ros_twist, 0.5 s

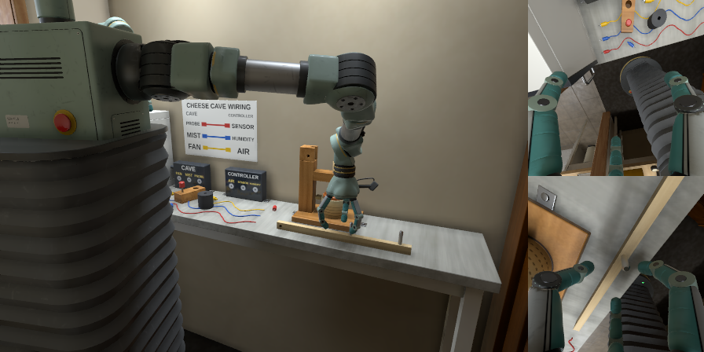R 312 -595 895, 0 0 -100, -97 26 0, 71, tips 0 -44 147, 38 22 146, -38 22 146. L 432 134 1217, 0 0 -100, 0 -100 0, 142, tips 0 82 147, 71 -41 147, -71 -41 147. Base. Camera -590 -537 1296, 94 18 -28, 19 -98 -1

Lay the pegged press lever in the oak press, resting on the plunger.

right_twist: {linear: {x: 0.002, y: 0.000, z: -0.056}, angular: {x: 0.00, y: 0.00, z: 0.00}}
right_gripper: {position: 0.072}
right_thumb: {thumb_x: 0.000, thumb_y: 0.000, thumb_z: 0.000}
right_index: {index_x: 0.000, index_y: 0.000, index_z: 0.000}
right_middle: {middle_x: 0.000, middle_y: 0.000, middle_z: 0.000}
left_twist: {linear: {x: 0.000, y: 0.000, z: 0.000}, angular: {x: 0.00, y: 0.00, z: 0.00}}
left_gripper: {position: 0.142}
left_thumb: {thumb_x: 0.000, thumb_y: 0.000, thumb_z: 0.000}
left_index: {index_x: 0.000, index_y: 0.000, index_z: 0.000}
left_middle: {middle_x: 0.000, middle_y: 0.000, middle_z: 0.000}
cmd_vel: {linear: {x: 0.000, y: 0.000}, angular: {z: 0.000}}
